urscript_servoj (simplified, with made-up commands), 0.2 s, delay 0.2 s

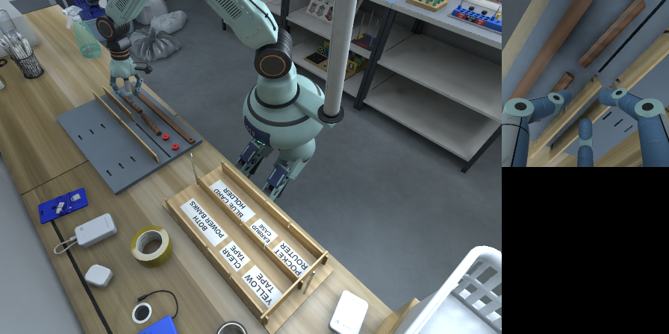R joints 48 25 103 22 42 -74, 345 -355 118, 14 2 -99, 97 20 14, 37, tips 0 -27 147, 23 13 146, -23 13 147. Torso joints 199. Base. Camera 604 620 810, -41 -47 -78, -75 66 0
servoj([0.8307, 0.4442, 1.7989, 0.3762, 0.7334, -1.2952])
rq_move(188)
set_thumb([0.000, -0.027, 0.147])
set_index([0.023, 0.013, 0.146])
set_middle([-0.023, 0.013, 0.147])
set_torso([0.199])
set_base([0.000, 0.000, 0.0000])

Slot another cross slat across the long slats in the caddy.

servoj([0.9035, 0.6292, 1.4818, 0.3547, 0.8540, -1.1711])
rq_move(187)
set_thumb([0.000, -0.026, 0.147])
set_base([0.000, 0.000, 0.0001])
